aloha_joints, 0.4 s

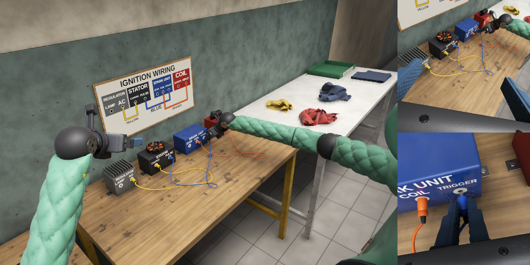R joints 66 34 -61 62 -126 50 16, 1125 -331 60, 67 12 -73, 18 -98 0, 13. L joints 51 51 -19 118 -98 71 -1, 758 268 436, 60 -66 -46, -75 -66 -3, 110. Torso joints 675. Camera 35 482 830, 72 -50 -47, -59 -80 -6
[0.885, 0.890, -0.328, 2.061, -1.707, 1.240, -0.026, 1.00, 1.143, 0.585, -1.063, 1.074, -2.191, 0.879, 0.272, 0.12, 0.675]

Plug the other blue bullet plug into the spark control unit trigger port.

[0.885, 0.889, -0.329, 2.060, -1.707, 1.240, -0.027, 1.00, 1.157, 0.556, -1.063, 1.021, -2.182, 0.870, 0.246, 0.00, 0.675]
